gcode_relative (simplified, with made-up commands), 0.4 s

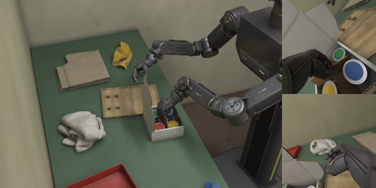R 516 -321 180, 39 71 -59, 85 -53 -7, 18, tips 13 24 104, 20 54 106, 5 55 106, -8 34 56, -18 32 50. L 477 -154 77, 7 7 -100, -95 30 -4, 4, tips 12 -31 104, 19 -48 105, 2 -47 105, -9 -36 47, -18 -35 43. Base. Camera 1160 945 1371, -34 -66 -67, -89 46 0

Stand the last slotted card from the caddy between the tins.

T1 G91 G1 X0.0 Y0.0 Z0.0 A0.0 B0.0 C0.0 S18.0
T2 G91 G1 X-0.9 Y-1.6 Z8.8 A5.3 B-1.6 C-0.1 S17.6
T2 M100 (thumb) 0.9 3.7 0.0
T2 M100 (index) 1.0 -3.6 -0.1
T2 M100 (middle) 2.8 -5.2 -0.1
T2 M100 (ring) 0.3 2.1 7.5
T2 M100 (little) 0.2 0.5 4.5
